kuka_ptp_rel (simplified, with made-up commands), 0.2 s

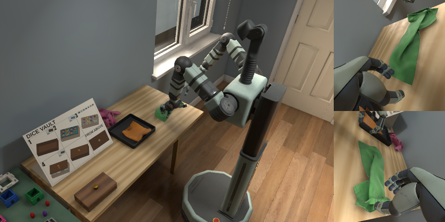R joints 122 24 6 107 -24 1 -67, 500 -152 89, 4 10 -99, 63 77 11, 37, tips 12 14 105, 18 64 106, 3 64 105, -11 65 102. L joints 125 -2 8 120 -8 32 -22, 470 97 74, 4 -1 -100, -90 43 -4, 37, tips 13 -15 104, 20 -64 105, 6 -64 105, -8 -34 56. Torso joints 735. Base. Camera -263 1276 1194, 41 -67 -62, -82 -57 8

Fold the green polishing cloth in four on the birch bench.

R: PTP_REL {A1 0.67, A2 -0.77, A3 0.71, A4 2.54, A5 2.30, A6 4.65, A7 3.63}
L: GRIP(36.5)
